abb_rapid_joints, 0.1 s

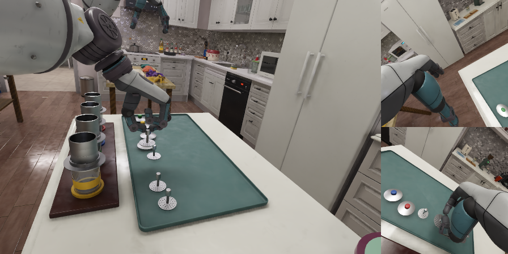R joints 131 67 -107 118 59 -62 63, 717 -307 115, 1 0 -100, 100 -4 1, 0, tips 24 43 133, 28 70 136, 9 55 83. L joints 106 31 -38 94 49 -109 37, 819 189 383, 0 0 -100, -100 0 0, 119, tips 22 14 152, 30 -130 154, 6 -130 154. Torso joints 431. Camera 607 -798 353, 39 83 -39, 92 -38 11
T_ROB_R: MoveAbsJ [130.6,66.8,-107.2,117.9,58.9,-62.1,62.8], vmax, fine, tool0;
T_ROB_R: g_MoveTo 0.0;
T_ROB_R: Set_thumb [24.2,42.8,133.5];
T_ROB_R: Set_index [27.6,69.5,136.0];
T_ROB_R: Set_middle [8.6,54.8,82.9];
T_ROB_L: MoveAbsJ [106.0,31.4,-37.9,94.4,49.0,-109.0,36.5], vmax, fine, tool0;
T_ROB_L: g_MoveTo 119.0;
T_ROB_L: Set_thumb [21.5,13.6,151.9];
T_ROB_L: Set_index [29.9,-129.6,153.6];
T_ROB_L: Set_middle [5.8,-130.1,154.5];
Set_torso [430.5];

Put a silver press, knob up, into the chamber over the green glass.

T_ROB_R: MoveAbsJ [134.3,68.5,-105.6,122.4,62.2,-66.8,62.9], vmax, fine, tool0;
T_ROB_R: g_MoveTo 0.1;
T_ROB_R: Set_thumb [24.2,46.8,131.5];
T_ROB_R: Set_index [27.6,65.5,134.0];
T_ROB_R: Set_middle [8.6,54.7,81.4];
